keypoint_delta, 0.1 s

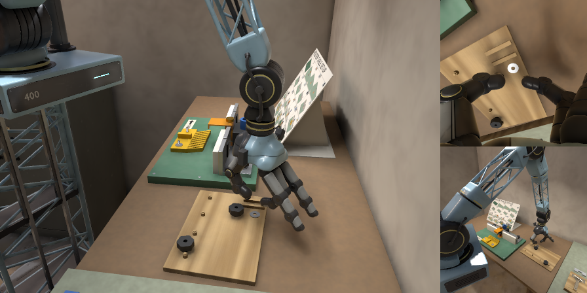R 79 464 669, -1 100 0, 76 1 -65, 26, tips 0 -26 158, 30 125 157, 0 24 160, -30 125 157. Base. Camera 518, 0 44 90, 100 1 0

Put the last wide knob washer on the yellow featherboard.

R500510501504501495497500501t500501500i500499500m500500500r500500500 B500500500
